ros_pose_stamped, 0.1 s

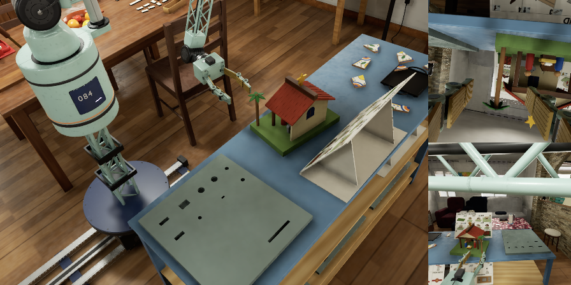R 500 451 118, 98 -18 -9, 18 98 1, 90. Camera 1349 -369 1064, -55 43 -72, 70 71 -11
pose: {position: {x: 0.4997, y: 0.4507, z: 0.1177}, orientation: {x: 0.068, y: 0.734, z: -0.058, w: 0.673}}
gripper: {position: 0.0902}

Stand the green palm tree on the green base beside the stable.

pose: {position: {x: 0.4676, y: 0.4564, z: 0.1196}, orientation: {x: 0.073, y: 0.733, z: -0.064, w: 0.673}}
